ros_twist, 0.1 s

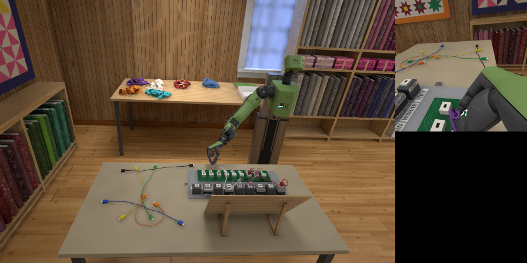R 617 -509 925, 64 1 -77, 5 -100 2, 3, tips 13 32 125, 16 55 126, 7 45 63, -10 44 55. Base. Camera 1865 -544 1801, -88 -5 -47, -9 99 6

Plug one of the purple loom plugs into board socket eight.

twist: {linear: {x: 0.106, y: -0.018, z: -0.002}, angular: {x: 0.35, y: 0.17, z: -0.26}}
gripper: {position: 0.000}
thumb: {thumb_x: 0.000, thumb_y: 0.000, thumb_z: 0.000}
index: {index_x: 0.000, index_y: 0.000, index_z: 0.000}
middle: {middle_x: 0.000, middle_y: 0.000, middle_z: 0.000}
ring: {ring_x: 0.000, ring_y: 0.000, ring_z: 0.000}
cmd_vel: {linear: {x: 0.000, y: 0.000}, angular: {z: 0.00}}
